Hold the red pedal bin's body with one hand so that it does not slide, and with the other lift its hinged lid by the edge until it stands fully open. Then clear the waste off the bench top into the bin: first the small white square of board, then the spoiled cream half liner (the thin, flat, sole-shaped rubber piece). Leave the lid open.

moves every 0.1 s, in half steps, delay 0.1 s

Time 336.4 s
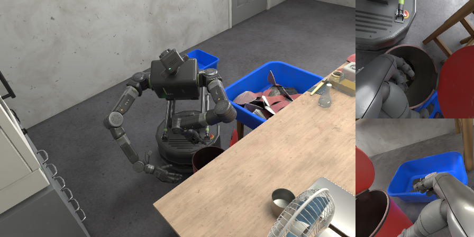C540 R455839528571553546554500416093t515493625i521600626m504601625r487602622l473600605e376757565 L505816560572557460506438422045t514494621i515412623m506457574r490460566l479461560e536741542

hold
hold
hold
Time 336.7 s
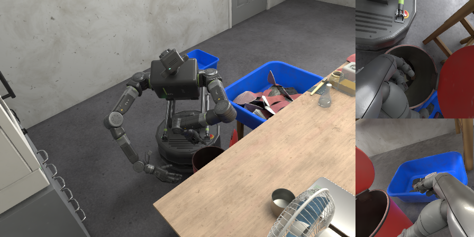C540 R455839528571553546554500416093t515493625i521600626m504601625r487602622l473600605e376757565 L505816560572557460506438422045t514494621i515412623m506457574r490460566l479461560e536741542

done
